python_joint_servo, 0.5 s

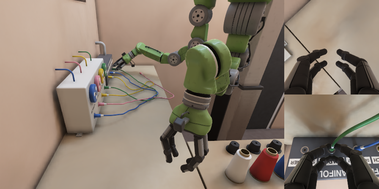R joints 38 -4 44 63 57 -73 -116, 620 -448 66, 81 5 -59, -5 100 0, 3, tips 19 -7 147, 18 12 147, -18 6 146, -18 -5 146. L joints 49 -17 78 61 128 137 -144, 379 543 138, 17 20 -97, 73 -68 -1, 24, tips 18 20 146, 18 -20 147, -18 -20 147, -18 20 146. Torso joints 733. Base. Camera 505 818 474, -8 -88 -47, -100 8 2
right.servo_j([0.660, -0.077, 0.763, 1.096, 1.002, -1.268, -2.033])
right.gripper.move(0.003)
right.move_thumb(0.019, -0.007, 0.147)
right.move_index(0.018, 0.012, 0.147)
right.move_middle(-0.018, 0.006, 0.146)
right.move_ring(-0.018, -0.005, 0.146)
left.servo_j([0.853, -0.298, 1.364, 1.067, 2.233, 2.390, -2.505])
left.gripper.move(0.024)
left.move_thumb(0.018, 0.020, 0.146)
left.move_index(0.018, -0.020, 0.147)
left.move_middle(-0.018, -0.020, 0.147)
left.move_ring(-0.018, 0.020, 0.146)
torso.move(0.733)
base.move(0.000, 0.000, 0.000)

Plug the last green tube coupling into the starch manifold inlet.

right.servo_j([0.654, -0.052, 0.754, 1.079, 1.000, -1.255, -2.036])
right.gripper.move(0.000)
right.move_thumb(0.018, 0.016, 0.133)
right.move_index(0.018, -0.022, 0.127)
right.move_middle(-0.018, -0.023, 0.127)
right.move_ring(-0.018, 0.023, 0.127)
left.servo_j([0.851, -0.295, 1.362, 1.065, 2.233, 2.389, -2.503])
left.move_thumb(0.018, 0.020, 0.147)
left.move_ring(-0.018, 0.020, 0.147)
